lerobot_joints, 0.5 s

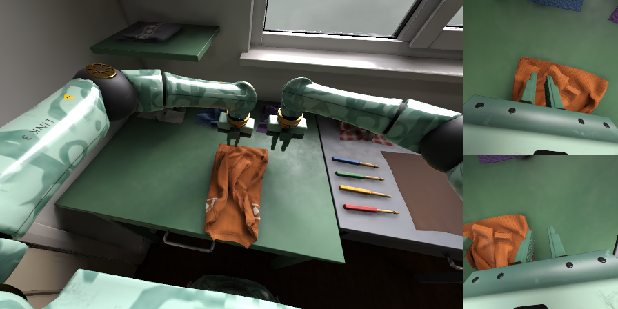R joints 95 20 -95 76 114 -97 86, 581 -103 824, 1 0 -100, 0 -100 0, 26. L joints 102 9 -110 70 114 -89 89, 592 64 812, 11 13 -99, -1 -99 -13, 16. Torso joints 240. Base. Head 8 52. Camera 183 10 1267, 61 8 -79, 14 -99 0
{"right_j1.pos": 95.0, "right_j2.pos": 20.5, "right_j3.pos": -94.6, "right_j4.pos": 76.0, "right_j5.pos": 114.1, "right_j6.pos": -97.0, "right_j7.pos": 85.8, "right_grip.pos": 24, "left_j1.pos": 101.8, "left_j2.pos": 8.7, "left_j3.pos": -109.5, "left_j4.pos": 70.0, "left_j5.pos": 113.6, "left_j6.pos": -89.2, "left_j7.pos": 88.5, "left_grip.pos": 15, "t1.pos": 240.4, "forward.pos": 0.0, "left.pos": 0.0, "turn_left.pos": 0.0, "pan.pos": 7.9, "tilt.pos": 52.1}

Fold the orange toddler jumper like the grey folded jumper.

{"right_j1.pos": 95.0, "right_j2.pos": 20.5, "right_j3.pos": -94.6, "right_j4.pos": 76.0, "right_j5.pos": 114.1, "right_j6.pos": -97.0, "right_j7.pos": 85.8, "right_grip.pos": 24, "left_j1.pos": 105.1, "left_j2.pos": 16.6, "left_j3.pos": -106.1, "left_j4.pos": 79.7, "left_j5.pos": 116.3, "left_j6.pos": -91.3, "left_j7.pos": 81.1, "left_grip.pos": 22, "t1.pos": 240.4, "forward.pos": 0.2, "left.pos": 0.0, "turn_left.pos": 0.0, "pan.pos": 7.9, "tilt.pos": 51.9}
